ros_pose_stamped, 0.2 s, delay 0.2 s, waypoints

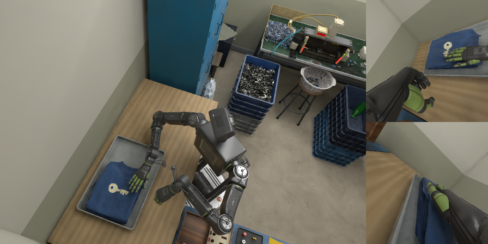R 518 -116 838, 37 21 -91, 79 45 42, 30, tips 56 103 75, 27 143 97, 4 153 102, -18 144 97, -40 123 85. L 468 74 1035, -5 2 -100, -97 25 5, 30, tips 15 -24 124, 21 -70 126, 4 -69 125, -13 -70 122, -28 -72 109. Base. Camera 705 406 2490, -35 -41 -84, -84 54 9
right_pose: {position: {x: 0.5182, y: -0.1159, z: 0.8381}, orientation: {x: 0.492, y: 0.844, z: 0.186, w: 0.109}}
right_gripper: {position: 0.0299}
right_thumb: {thumb_x: 0.0556, thumb_y: 0.1034, thumb_z: 0.0747}
right_index: {index_x: 0.0269, index_y: 0.1435, index_z: 0.0971}
right_middle: {middle_x: 0.0041, middle_y: 0.1531, middle_z: 0.1019}
right_ring: {ring_x: -0.0176, ring_y: 0.1445, ring_z: 0.0974}
right_little: {little_x: -0.0399, little_y: 0.1229, little_z: 0.0853}
left_pose: {position: {x: 0.4682, y: 0.0743, z: 1.0354}, orientation: {x: 0.612, y: -0.791, z: -0.021, w: 0.013}}
left_gripper: {position: 0.0301}
left_thumb: {thumb_x: 0.0150, thumb_y: -0.0245, thumb_z: 0.1240}
left_index: {index_x: 0.0209, index_y: -0.0696, index_z: 0.1256}
left_middle: {middle_x: 0.0038, middle_y: -0.0695, middle_z: 0.1253}
left_ring: {ring_x: -0.0128, ring_y: -0.0699, ring_z: 0.1216}
left_little: {little_x: -0.0278, little_y: -0.0718, little_z: 0.1095}
base: {forward: 0.0000, left: 0.0000, turn_left: 0.000}

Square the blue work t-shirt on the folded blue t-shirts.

right_pose: {position: {x: 0.5266, y: -0.1213, z: 0.8681}, orientation: {x: 0.495, y: 0.842, z: 0.186, w: 0.109}}
right_gripper: {position: 0.0295}
right_index: {index_x: 0.0265, index_y: 0.1427, index_z: 0.0980}
right_middle: {middle_x: 0.0040, middle_y: 0.1534, middle_z: 0.1016}
right_ring: {ring_x: -0.0178, ring_y: 0.1445, ring_z: 0.0980}
right_little: {little_x: -0.0399, little_y: 0.1225, little_z: 0.0857}
left_pose: {position: {x: 0.4676, y: 0.0745, z: 1.0357}, orientation: {x: 0.612, y: -0.790, z: -0.021, w: 0.014}}
left_gripper: {position: 0.0302}
left_thumb: {thumb_x: 0.0150, thumb_y: -0.0246, thumb_z: 0.1240}
left_index: {index_x: 0.0210, index_y: -0.0698, index_z: 0.1252}
left_middle: {middle_x: 0.0038, middle_y: -0.0704, middle_z: 0.1253}
left_ring: {ring_x: -0.0127, ring_y: -0.0701, ring_z: 0.1217}
left_little: {little_x: -0.0276, little_y: -0.0712, little_z: 0.1093}
base: {forward: 0.0002, left: 0.0001, turn_left: 0.000}
